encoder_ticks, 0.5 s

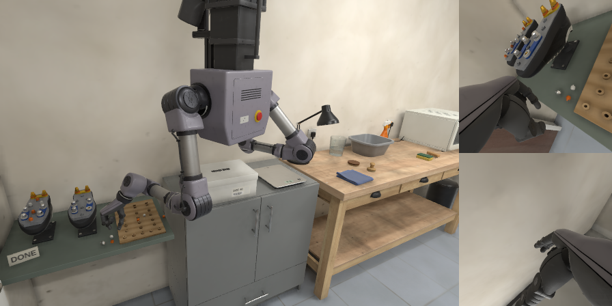R joints -46 18 139 42 64 -153, 237 -423 529, 2 -73 68, 82 40 41, 96, tips 15 -12 123, 26 105 124, 5 106 125, -16 106 122, -40 102 103. L joints -22 5 110 -27 -70 46, 311 379 126, -15 10 -98, -75 -66 4, 13, tips 15 -27 124, 22 -66 126, 5 -44 74, -11 -40 66, -27 -37 59. Torso joints 621. Base. Camera -645 795 813, 60 -73 -34, -77 -64 3
1519,2249,3635,2525,2777,313,96,15,-12,123,26,105,124,5,106,125,-16,106,122,-40,102,103,1802,2106,3294,1743,1256,2571,13,15,-27,124,22,-66,126,5,-44,74,-11,-40,66,-27,-37,59,621,0,0,2048

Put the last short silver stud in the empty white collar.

1519,2249,3635,2524,2778,313,96,15,-12,123,26,105,124,5,106,125,-16,106,122,-40,102,103,1822,2070,3161,1482,1545,2386,14,15,-27,124,22,-66,126,5,-44,74,-11,-40,66,-27,-37,60,621,0,0,2048
